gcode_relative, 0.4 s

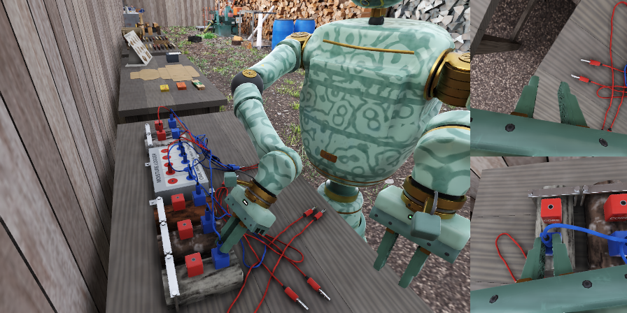R 607 53 109, 66 -10 -75, -15 -99 0, 12. L 484 332 210, 17 1 -99, 0 -100 -1, 28. Base. Camera 850 386 578, -54 -66 -51, -77 63 0

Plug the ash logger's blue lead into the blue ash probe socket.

T1 G91 G1 X-0.1 Y0.7 Z-2.9 A0.0 B0.0 C0.0 S0.0
T2 G91 G1 X-0.3 Y0.1 Z0.1
